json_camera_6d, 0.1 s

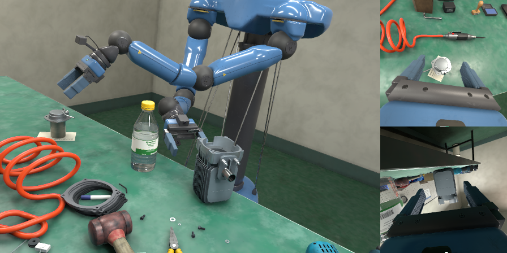R 2 66 839, 35 59 -73, 91 -3 41, 94. L -382 -117 887, -71 69 -16, -54 -37 75, 88. Camera 420, 13 -92 -36
{"right": {"position": [0.002, 0.066, 0.839], "rotation": [-0.221, 0.804, 0.553, 0.912, -0.030, 0.409], "gripper": 0.094}, "left": {"position": [-0.382, -0.117, 0.887], "rotation": [-0.457, -0.622, -0.636, -0.539, -0.375, 0.754], "gripper": 0.088}}

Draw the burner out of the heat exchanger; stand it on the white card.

{"right": {"position": [0.002, 0.066, 0.839], "rotation": [-0.221, 0.803, 0.553, 0.912, -0.030, 0.409], "gripper": 0.094}, "left": {"position": [-0.377, -0.121, 0.888], "rotation": [-0.459, -0.619, -0.637, -0.541, -0.374, 0.753], "gripper": 0.094}}
